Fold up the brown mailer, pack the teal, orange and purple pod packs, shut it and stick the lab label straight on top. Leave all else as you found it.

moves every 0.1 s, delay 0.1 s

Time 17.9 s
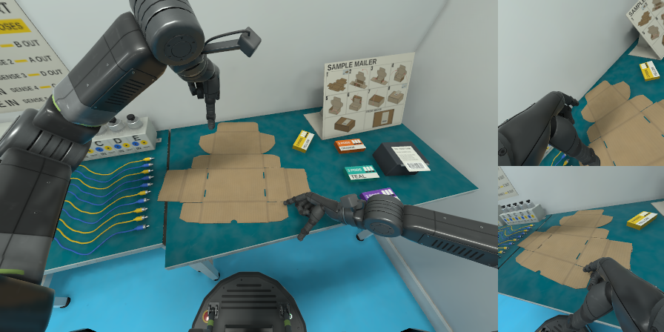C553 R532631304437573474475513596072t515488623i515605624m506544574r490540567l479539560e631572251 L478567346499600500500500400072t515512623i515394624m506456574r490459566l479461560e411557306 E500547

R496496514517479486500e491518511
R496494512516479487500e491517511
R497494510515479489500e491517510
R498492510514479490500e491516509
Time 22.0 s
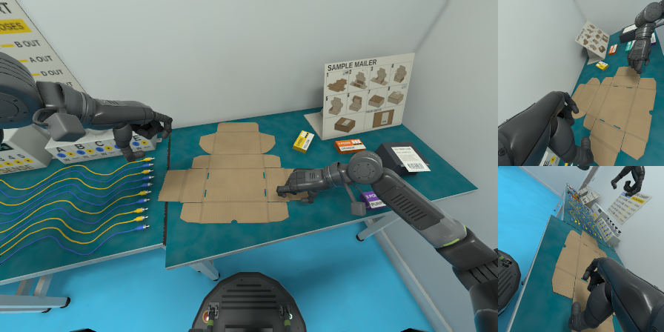C552 R534629317483599503403483517026t517517608i517573608m506544574r490540567l479539560e616599258 L443579320508600505433509426027t516484607i516426608m506456574r490459566l479461560e367564256 E500547

R500509500t501511499i502488500 L491555489502526497500t502490499i502512500
R500509501t501509500i501495500 L498558495502526497500t501491499i501510500
R501508501i500495500 L502560498502526498500t501494500i501505500
R500507500t500505500i500497500 L503559498503526498500t500496500i500503500
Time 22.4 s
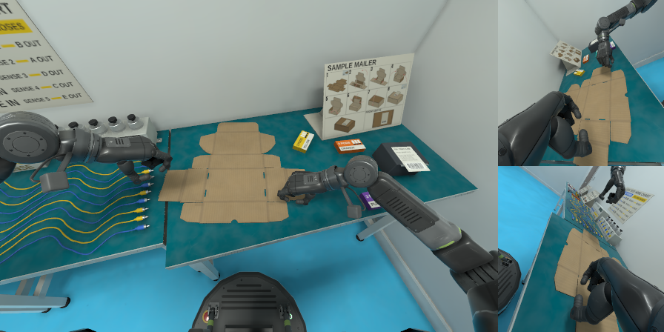C552 R533633317483599503403483517009t518529607i518563608m506544574r490540567l479539560e615601257 L441601317514599504412514454009t517471606i518438608m506456574r490459566l479461560e364565246 E500547

R500506499t499497499i500496499r500500499 L503559498503525498500i500501500
R500505499t500505496i502489495m500500498r500500497l500500498 L502559497503522498500t500499498i501508497m500500499r500500498l500500499e509528509
R500505500t500501500i500499500m500500501r500500499l500500499 L502555499502514499500t500501500i500501500m500500501r500501500l501500500e508524506
R500505500t500503501m500500501 L501551499t500498500i500501500m500500501
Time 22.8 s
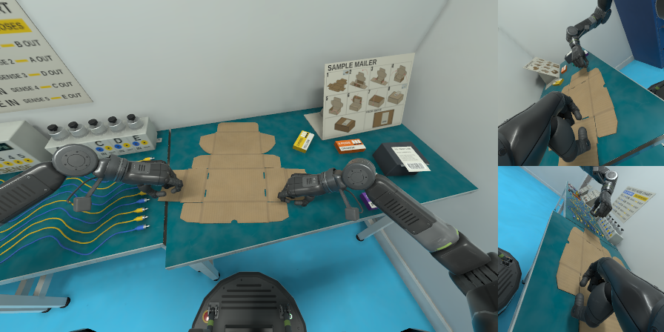C552 R533635317483599503403483517002t517533605i519556605m506543573r490540565l478539559e615601256 L442624316518598503403518481005t517470606i519442606m506457573r490460565l479461559e367576249 E500547

R500505500t500500501i499502501m500500501 L501541500t501492498i501505498m500500499r500500499l500500499
R500504499i500502501l500500501 L500530499t500499500i500498500m500499500r500499500l499500500
R500502499r500500501 L501516500t500500501m500500501l500500501
Lm500500501r500500501l500500501
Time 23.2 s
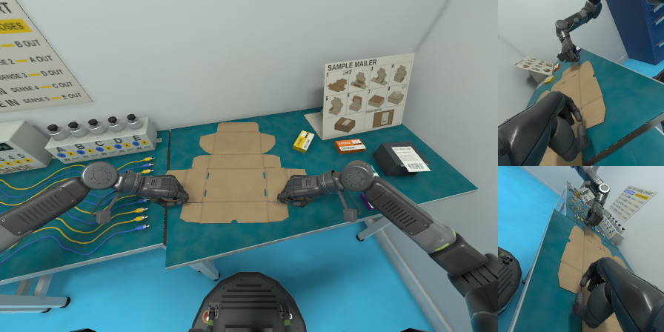C552 R533637317483599503403483517004t517533606i518560608m506543574r490540566l478539559e615602256 L443637316518598503403518482003t517467606i519441607m506456574r490460566l478461559e369581249 E500547

L500500500
Rt500500501
Li500500501
hold
hold
R501500501 L501498500
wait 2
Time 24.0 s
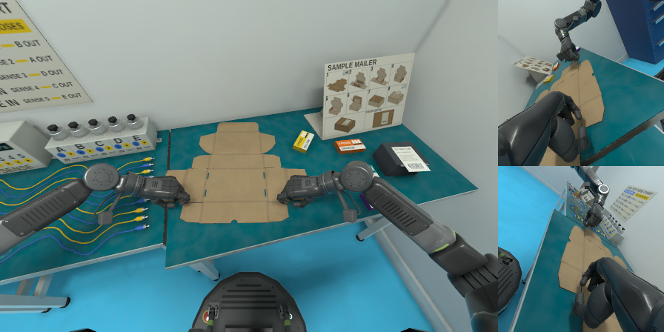C552 R533637317483599503403483517004t517533607i518560608m506543574r490540566l478539560e615602256 L443637316517598503403518482004t517467607i518439608m506456574r490460566l478461560e369581249 E500547

hold
R499508498 L501509498
R498516496 L502517497
R498518496 L502519497
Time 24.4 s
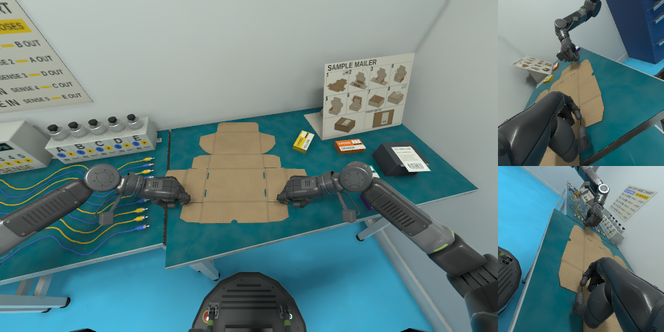C552 R533640316483599503403483517004t517533607i518560608m506543574r490540566l478539560e614603255 L443640315517598503403517482004t517467607i518439608m506456574r490460566l478461560e370583249 E500547

R500512499 L502512499
R501509500 L501509499
R501508500 L500508499
R500506499500499500500
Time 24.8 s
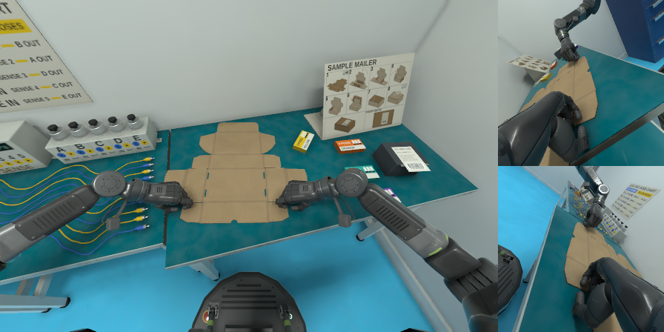C552 R533644316483598503403483517003t517533606i518560608m506543574r490540566l478539560e613604255 L443644316517598503403518482004t517467606i518439608m506456574r490460566l478461560e371585249 E500547

R500506499 L500505500
Ri499500500
hold
L501505500500501500500i499501500
hold
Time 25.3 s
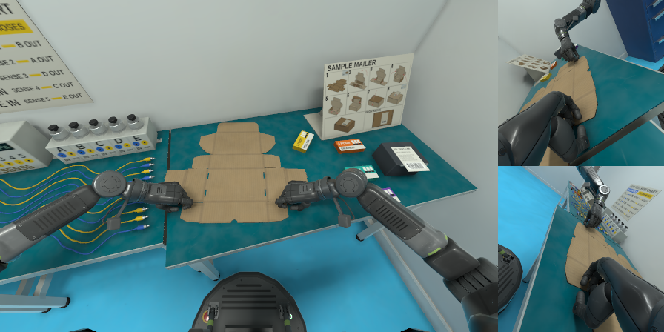C552 R533644317483598503403483516003t517534605i518561607m506543574r490540566l478539560e613604255 L443644316517598503403517482003t517466606i518439608m506456574r490460566l478461560e371585250 E500547

Rt501499502
R499504500 L501503500500500500500t501501502
R498502499i499500501 L501501499
R496500499 L503500499
R494500499t501499502 L505500499
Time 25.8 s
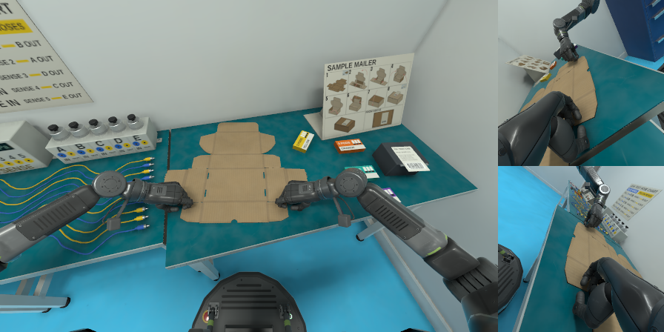C552 R532644316483599503403483516003t517533606i518560608m506543574r490540566l478539560e613604255 L443644315517599504403517482003t517467606i518439608m506456574r490460566l478461560e371584249 E500547

R493501499 L507500500
R493501499t501500502 L507500500
R494500499i500501500 L507499500
R497498500i500500499 L504497499t501500501
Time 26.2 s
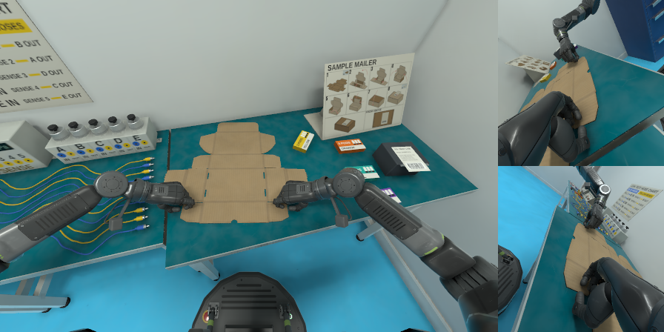C552 R530643316483599503403483516004t518533607i518561608m506543574r490540566l478539560e612605256 L445644315517599504403517482004t518467607i518440608m506456574r490460566l478461560e371585250 E500547

R500498500 L503497500
R503499499 L504498500
R507499499t501501499 L508499500t500498499
R511499499 L512499499
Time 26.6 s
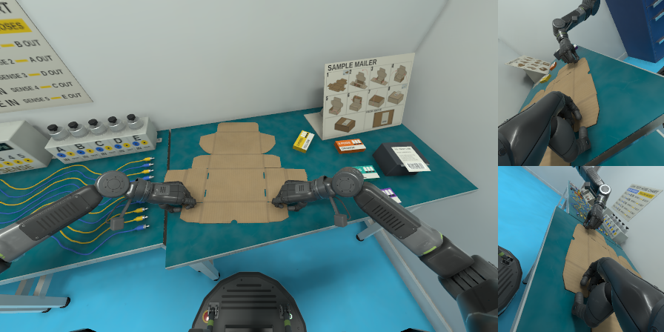C552 R530643316483599503403483516004t518532608i518561607m506543574r490540566l478539560e613604255 L447643315517598503403517482005t518469608i518440608m506456574r490460566l478461560e372586250 E500547

R514499500t500501498 L515499500t500497499
R516500500 L517499500t500497498
R517500500t500502498 L518498500t500496498
R516500500 L517499500
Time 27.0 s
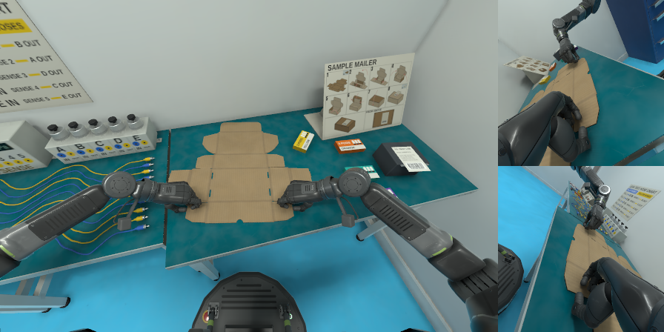C552 R536643316483599503403483516005t518532607i518561607m506543574r490540566l478539560e616602253 L452643315517598503403517483005t518468607i518440608m506456574r490460566l478461560e373588252 E500547

R513500500 L514499500t500496498
R509500500t500503499 L510500500
R505499500 L506498500t500496498
R502497500
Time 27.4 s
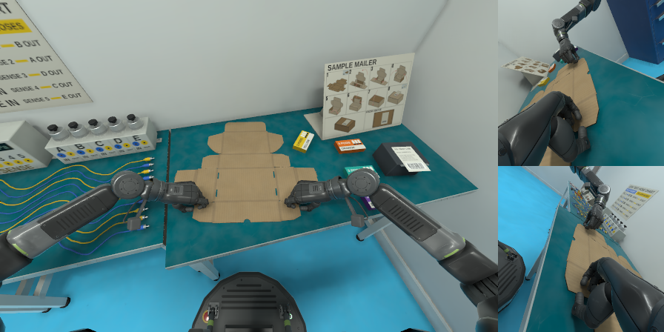C552 R540643316483598503403483516005t517532607i518561607m506543574r490540566l478539560e617600251 L457643315517599503403517482004t517468607i518440608m506456574r490460566l478461560e375590254 E500547

R499495500t501503498 L502495500t501496498
R498491500t501504498 L502492500t501496498
R496487500 L504486500
R494482499 L506482499
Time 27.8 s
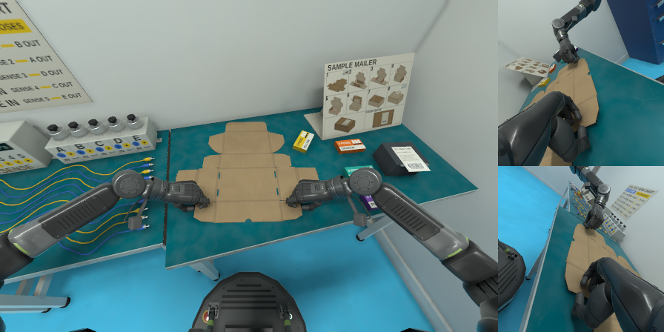C552 R541641316483599503403483516005t517532607i518561607m506543574r490540566l478539560e618599252 L457641315517598503403517482004t517467606i518440608m506456574r490460566l478461560e375589255 E500547

R489479499 L510479499
R484476499 L515477499t501495498
R479477499t501505498 L520478500
R475481499 L524481500e507502517
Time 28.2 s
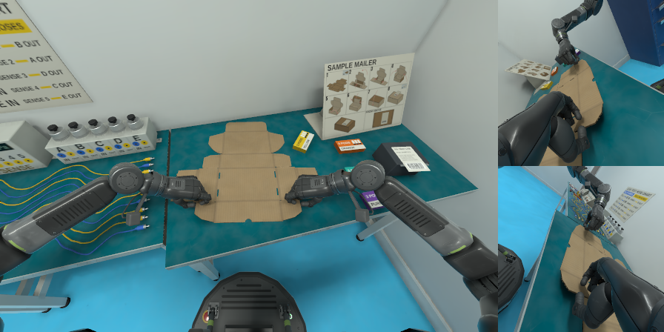C552 R537633316483599503403483516004t517533606i518561607m506543574r490540566l478539560e617599256 L461633315517598504403517482003t517467606i518440608m506456574r490460566l478461560e375589258 E500547

R472487499 L527487500
R470494500 L529494500
R470501500 L529501499t501500500
R471507500t500499501 L527507499
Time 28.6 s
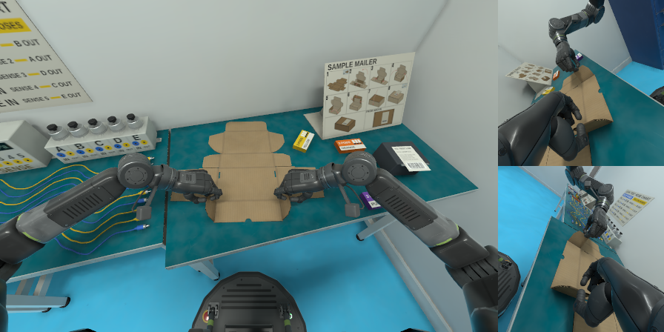C552 R527628316483598503403483516000t518538603i518561607m506543574r490540566l478539560e612602262 L471628315517598504403517482000t518462603i518440608m506456574r490460566l478461560e380591265 E500547

R473512500t500496503 L526512499t501503502
R475514500t500494504 L524514500t501505504
R476513499t500496503 L523514500t500505503
R478515499t500497502 L521515500t500504502
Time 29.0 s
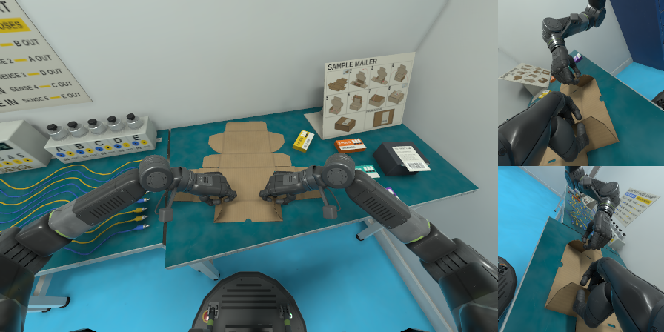C553 R517632315483599502403483516002t518535605i518561607m506543574r490540566l478539560e605607265 L481632315517599503403517482001t519465605i518440608m506456574r490460566l478461560e387597268 E500547

R482518499 L518519499t499503502
R485521499t499499501 L514521500
R490517499 L509518500
R494509499 L505509500
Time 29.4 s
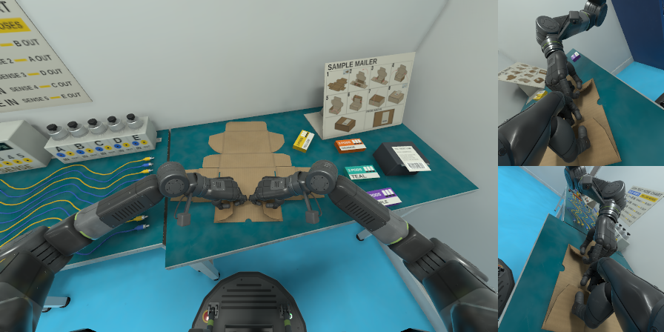C553 R510640315483599502403483516003t518533607i518559607m506543574r490540566l478539560e600611265 L488640315517599503403517482003t518468607i518442607m506456574r490460566l478461560e391602269 E500547

R501491499501501500500i500503501 L499490499500499500500i500496501
R509470499500503500500i499505502 L490469499500497500500i499495501
R521455505500505500500t500500499i499505502 L480454504500495500500t500499499i499495501
R530453512500506499500t500501499i499501500 L470453511500494501500i500499500
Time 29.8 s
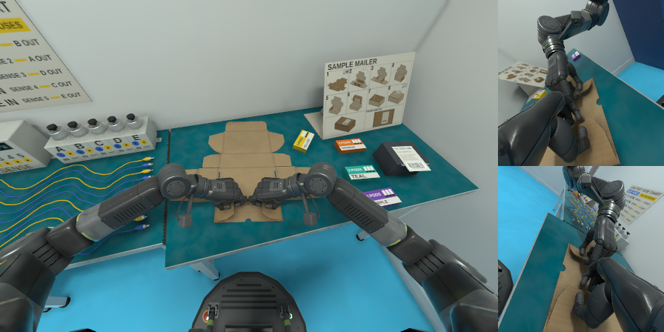C553 R512634315483598503403482519005t517532607i518561608m506543574r490540566l478539560e604607265 L486634315518598504404518480005t518468607i518439608m506456574r490460566l478461560e388598269 E500547

R536463522500506499500i500499500 L464464521500494501500t500499500
R539476531500505500500 L460476531500495500500i500501500
R539489540500505500500i500499500 L460489540500495500500
R536497546500505500500 L463496546500494500500
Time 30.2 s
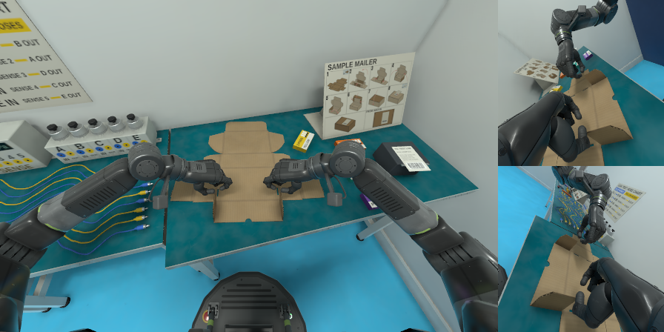C552 R526621325483598505405482526004t517533606i518561608m506543574r490540566l478539560e610600267 L472621324517598505405518473004t518467607i518439608m506456574r490460566l478461560e382590269 E500547

R531503550500506500500 L468502549500494500500
R525508551500506500500 L474507551500494500500
R521510553500506500500 L477511553500494501500
R519511554501506499500 L480511554501494501500
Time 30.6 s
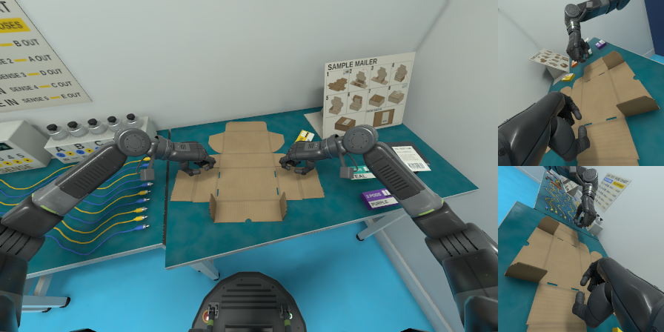C553 R537623344483598505407482533004t517533606i518561608m506543574r490540566l478539560e606598274 L460623344517598506408518465004t518467607i518439608m506456574r490460566l478461560e385590274 E500547

R516515550501506499500 L482515549501495501500
R513522543501505499500 L486521542501495500500
R508526531501504500500 L491525531501495500500
R502526518501504500500 L497526519501496500500
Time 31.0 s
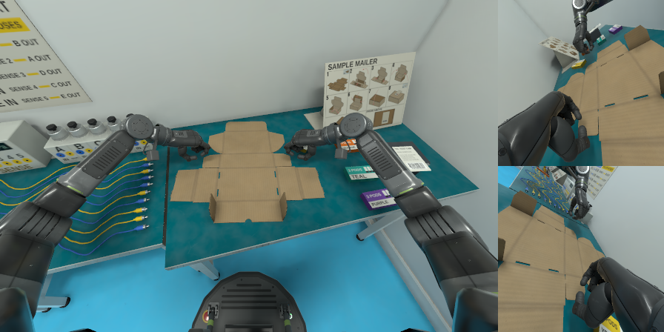C553 R544630363484599506410483540004t517533606i518561608m506543574r490540566l478539560e598598281 L454630362516598507410518459004t518467607i518439608m506456574r490460566l478461560e394592281 E500547

R499520507 L501519508
L502510501
L500502499501499501500
R500499499 L500500499
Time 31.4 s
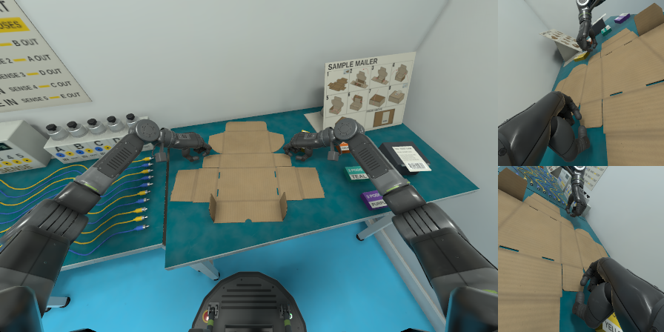C553 R544637366484598507411482542004t517533606i518561608m506543574r490540566l478539560e596600282 L453637365516598508412518457004t518467607i518439608m506456574r490460566l478461560e396594282 E500547

L500499499
R499501500 L500500499
R498506502 L500506499e500499500
R496513504500499500500 L499513499500499500500
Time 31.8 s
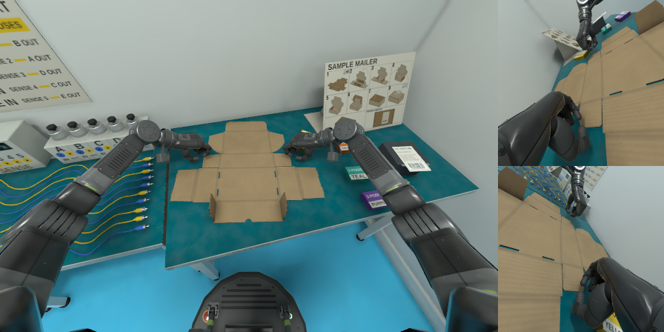C553 R544638366484598507411482542004t517533606i518561608m506543574r490540566l478539560e596600282 L453637365515598508412517456004t518467607i518439608m506456574r490460566l478461560e396594281 E500547

R497516503 L499516499
R497514501500499500500 L500514499
R497507500 L503507499500499500500
R495502499 L506501500
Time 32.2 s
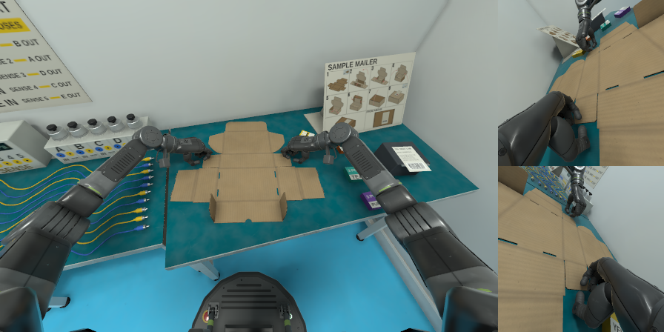C553 R542643368484598507411482541003t517533606i518561608m506543574r490540566l478539560e593601283 L453643365515598508412517456004t518467607i518439608m506456574r490460566l478461560e397596281 E500547

R494501499 L507499499
R493500499 L506499500
R495498499t501500501 L504496500
R497495498 L503493500
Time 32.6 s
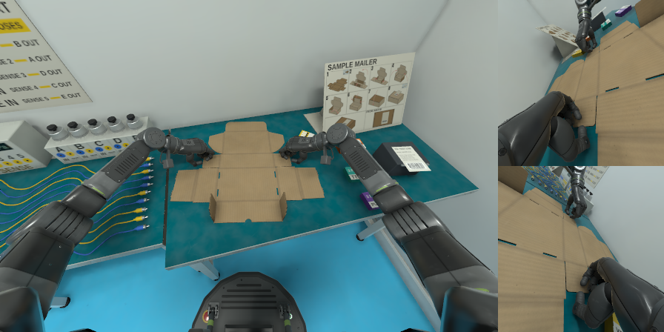C553 R541643368484598507411483541004t517533606i518561608m506543574r490540566l478539560e592601284 L455643366515599508412517455005t517468607i518439608m506456574r490460566l478461560e398596282 E500547

R497491498 L502490499t500498499
R497487499 L503487499t501497498
R495482499t502502499 L505483499t501496498
R492479499 L508479499
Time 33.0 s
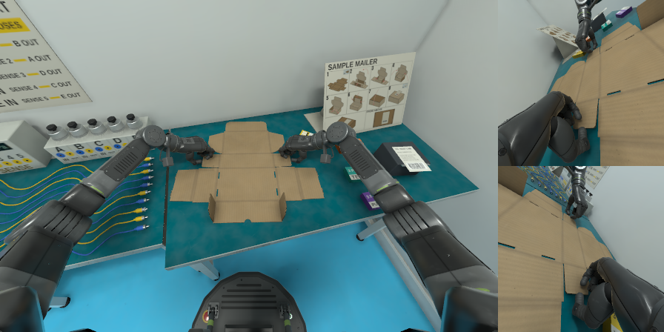C553 R540640368484599507411483541005t517531608i518561608m506543574r490540566l478539560e593600284 L456640366515599508412517455006t516469607i518439608m506456574r490460566l478461560e397595282 E500547

R487476498t502503498 L513476499t502496498
R482476498t502504498 L518476499t502495498
R476478498t502505498 L524478499
R472482498t502505498 L527483499
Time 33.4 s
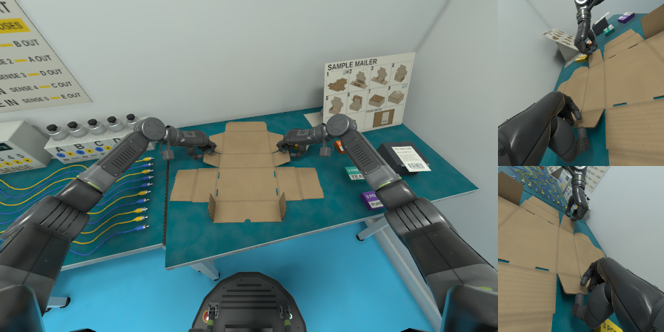C553 R536632368484598507411483541005t517531607i518561608m506543574r490540566l478539560e592598286 L460632366515599508413517455005t517468606i518439608m506456574r490460566l478461560e397592285 E500547

R470490498 L529490500t502496499
R469498498t502503500 L529497500
R471505498 L529504500t501500501
R472511498t500498502 L528509500
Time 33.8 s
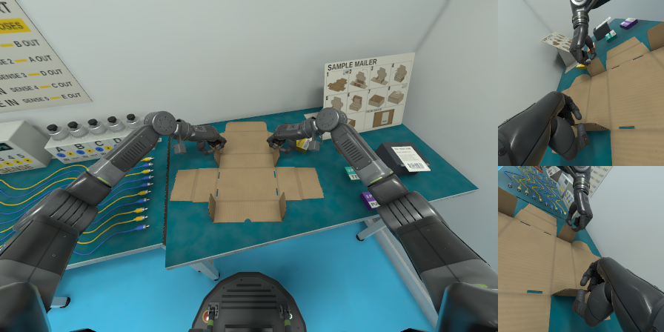C552 R525628368484598507411482541000t519538603i518561608m506543574r490540566l478539560e587598289 L471628366515599508412517455000t519462603i518439608m506456574r490460566l478461560e402593288 E500547

R475514498t499496504 L526513500t500504503
R476515498t499494504 L524514500t499505504
R477513498t499496503 L522513500
R480516498t499497502 L520515499t499503502
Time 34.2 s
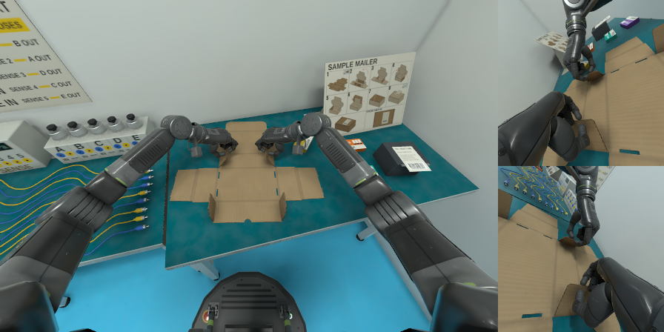C553 R515633367484598507411483541003t518534606i518561608m506543574r490540566l478539560e581601289 L481633366515599508412517455003t519466606i518439608m506456574r490460566l478461560e409595290 E500547

R483519498 L517520499t499502501e512506502
R488519498 L513520499
R493514498 L507514499
R499502499 L502502499
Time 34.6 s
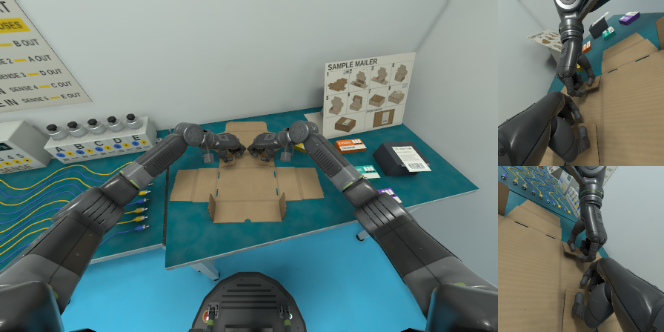C553 R509640367484598507411483541005t518532607i518561608m506543574r490540566l478539560e577603289 L487640366515599508412517455005t518468607i518439608m506456574r490460566l478461560e412597291 E500547

R507481499 L493479499t500499500
R516461499e518485505 L483459498
R527447496t500501500 L473447494t500499499
R530452491t500501499 L471453489
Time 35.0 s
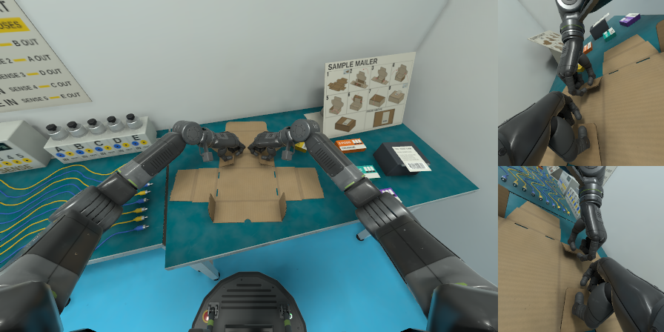C553 R513632367484598507411482541005t518532608i518561608m506543574r490540566l478539560e583599290 L483631366515599508413517455004t518467607i518439608m506456574r490460566l478461560e407593290 E500547

R522469492 L479470490
L491486495
R501498499 L499498499
hold
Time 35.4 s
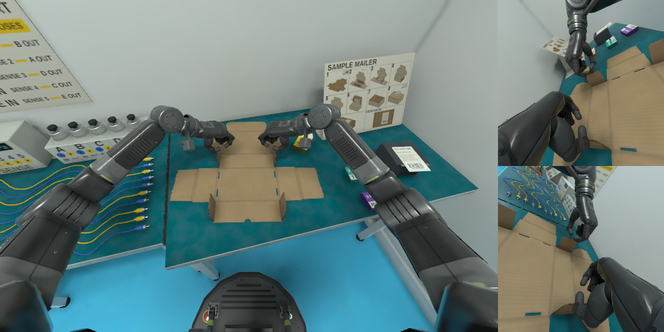C553 R520622365484598507411482541004t518533607i518561608m506543574r490540566l478539560e588597290 L476621363515599508413517455004t518467606i518439608m506456574r490460566l478461560e402590289 E500547

hold
hold
hold
hold
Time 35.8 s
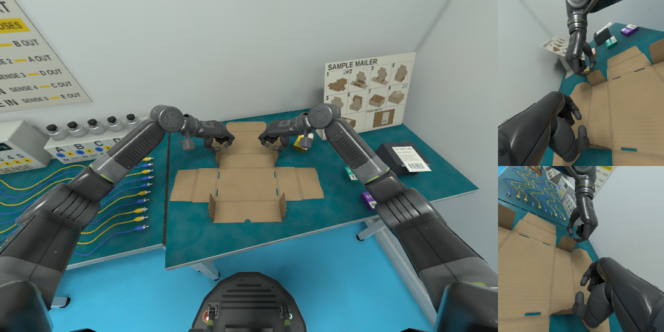C553 R520622365484598507411483541004t518533607i518561608m506543574r490540566l478539560e588597289 L476621363515599508412517455004t518467606i518439608m506456574r490460566l478461560e402590289 E500547

R518495490501497500500t500494500i500506500 L483495490501503499500t500506500i500494500
R536492481502494500500t499489501i499511500 L466492479502506499500t499511501i499489499
R549492475503493500500t498485500i498515499 L453492472503507500500t498513500i498485499
R548497474503492500500 L453497470503508500500t498511502
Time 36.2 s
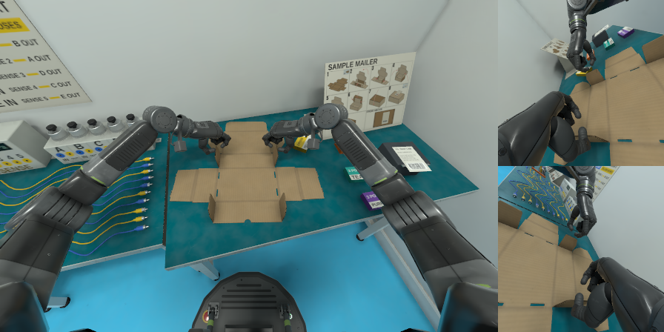C553 R528620360484598508409482537015t517525607i517569608m506543574r490540566l478539560e597597283 L468620358516598509411519459015t517474607i517431608m506456574r490460566l478461560e393589282 E500547

R548504475502492500500 L453504472502508500500t499507500
R548510477502492500500t500498500 L454510474502508500500
R547515478502493501500 L455515476502507500500
R545518478502493501500 L457518476502507500500e478494470
